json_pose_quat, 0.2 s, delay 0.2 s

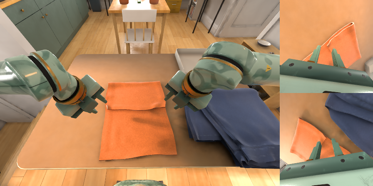R 431 -117 69, 24 17 -96, -61 -74 -28, 35. L 416 146 68, 28 -14 -95, 69 -66 30, 38. Base. Head 0 53. Camera 215 0 405, 61 0 -80, 0 -100 0
{"right": {"position": [0.431, -0.117, 0.069], "rotation": [0.121, -0.928, 0.341, -0.085], "gripper": 0.035}, "left": {"position": [0.416, 0.146, 0.068], "rotation": [0.123, 0.906, 0.393, 0.099], "gripper": 0.038}, "base": [0.000, 0.000, 0.000], "head": [0.001, 0.919]}

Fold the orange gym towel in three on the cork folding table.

{"right": {"position": [0.427, -0.121, 0.095], "rotation": [0.120, -0.929, 0.341, -0.084]}, "left": {"position": [0.412, 0.149, 0.095], "rotation": [0.122, 0.906, 0.393, 0.098]}, "head": [0.001, 0.918]}
